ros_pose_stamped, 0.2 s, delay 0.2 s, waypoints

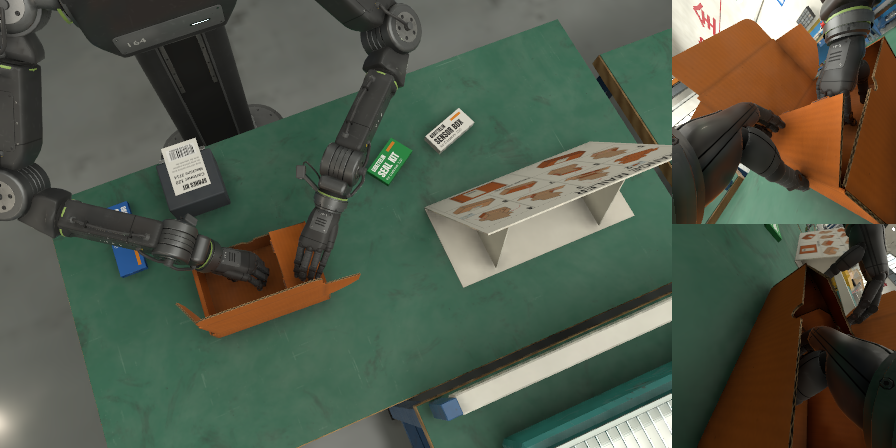R 510 -42 816, 27 -5 -96, 29 96 3, 40, tips 12 13 104, 18 65 105, 3 65 105, -10 66 102, -23 67 92. L 538 87 888, 33 -28 -90, -65 63 -43, 74, tips 12 3 105, 17 -82 106, 3 -85 105, -11 -81 102, -24 -83 88. Base. Camera 801 36 1927, -28 12 -95, 38 93 0
right_pose: {position: {x: 0.5097, y: -0.0417, z: 0.8159}, orientation: {x: 0.147, y: 0.980, z: -0.006, w: 0.137}}
right_gripper: {position: 0.0396}
right_thumb: {thumb_x: 0.0120, thumb_y: 0.0132, thumb_z: 0.1045}
right_index: {index_x: 0.0176, index_y: 0.0654, index_z: 0.1054}
right_middle: {middle_x: 0.0034, middle_y: 0.0654, middle_z: 0.1054}
right_ring: {ring_x: -0.0105, ring_y: 0.0664, ring_z: 0.1020}
right_little: {little_x: -0.0231, little_y: 0.0674, little_z: 0.0916}
left_pose: {position: {x: 0.5384, y: 0.0870, z: 0.8880}, orientation: {x: -0.384, y: 0.897, z: -0.196, w: 0.099}}
left_gripper: {position: 0.0742}
left_thumb: {thumb_x: 0.0117, thumb_y: 0.0034, thumb_z: 0.1046}
left_index: {index_x: 0.0173, index_y: -0.0819, index_z: 0.1055}
left_middle: {middle_x: 0.0033, middle_y: -0.0848, middle_z: 0.1053}
left_ring: {ring_x: -0.0107, ring_y: -0.0814, ring_z: 0.1022}
left_little: {little_x: -0.0237, little_y: -0.0835, little_z: 0.0882}
base: {forward: 0.0000, left: 0.0000, turn_left: 0.000}

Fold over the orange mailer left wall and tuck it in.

right_pose: {position: {x: 0.5106, y: -0.0458, z: 0.7980}, orientation: {x: 0.148, y: 0.980, z: -0.011, w: 0.132}}
right_gripper: {position: 0.0245}
right_thumb: {thumb_x: 0.0201, thumb_y: 0.0180, thumb_z: 0.1048}
right_index: {index_x: 0.0186, index_y: 0.0653, index_z: 0.1063}
right_middle: {middle_x: 0.0034, middle_y: 0.0655, middle_z: 0.1055}
right_ring: {ring_x: -0.0103, ring_y: 0.0667, ring_z: 0.1020}
right_little: {little_x: -0.0230, little_y: 0.0672, little_z: 0.0916}
left_pose: {position: {x: 0.5444, y: 0.0839, z: 0.8826}, orientation: {x: -0.258, y: 0.941, z: -0.176, w: 0.131}}
left_gripper: {position: 0.0197}
left_thumb: {thumb_x: 0.0139, thumb_y: -0.0366, thumb_z: 0.1006}
left_index: {index_x: 0.0173, index_y: -0.0617, index_z: 0.1062}
left_middle: {middle_x: 0.0033, middle_y: -0.0728, middle_z: 0.1053}
left_ring: {ring_x: -0.0107, ring_y: -0.0765, ring_z: 0.1022}
left_little: {little_x: -0.0236, little_y: -0.0779, little_z: 0.0904}
base: {forward: -0.0001, left: -0.0002, turn_left: 0.000}
